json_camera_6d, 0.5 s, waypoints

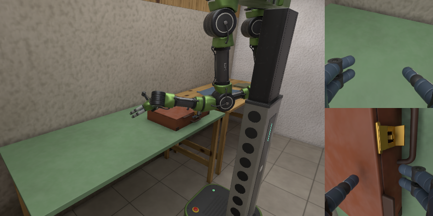R 228 36 1527, -44 61 66, 58 75 -31, 62, tips 0 -40 145, 12 39 147, -12 39 146. L -148 26 1164, -72 40 56, 49 -28 83, 74, tips 0 46 146, 12 -45 147, -12 -45 147. Base. Camera 665, 2 -94 -35
{"right": {"position": [0.228, 0.036, 1.527], "rotation": [0.681, -0.246, 0.690, 0.583, 0.752, -0.308], "gripper": 0.062, "thumb": [0.000, -0.040, 0.145], "index": [0.012, 0.039, 0.147], "middle": [-0.012, 0.039, 0.146]}, "left": {"position": [-0.148, 0.026, 1.164], "rotation": [-0.490, -0.872, -0.004, 0.488, -0.278, 0.828], "gripper": 0.074, "thumb": [0.000, 0.046, 0.146], "index": [0.012, -0.045, 0.147], "middle": [-0.012, -0.045, 0.147]}, "base": [0.000, 0.000, 0.000]}

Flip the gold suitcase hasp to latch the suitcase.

{"right": {"position": [0.174, 0.043, 1.492], "rotation": [0.680, -0.246, 0.691, 0.585, 0.750, -0.308], "gripper": 0.062, "thumb": [0.000, -0.040, 0.145], "index": [0.012, 0.038, 0.146], "middle": [-0.012, 0.039, 0.146]}, "left": {"position": [-0.149, 0.026, 1.164], "rotation": [-0.492, -0.871, -0.004, 0.488, -0.279, 0.827], "gripper": 0.074, "thumb": [0.000, 0.046, 0.146], "index": [0.012, -0.045, 0.146], "middle": [-0.012, -0.045, 0.147]}, "base": [0.000, 0.000, 0.000]}
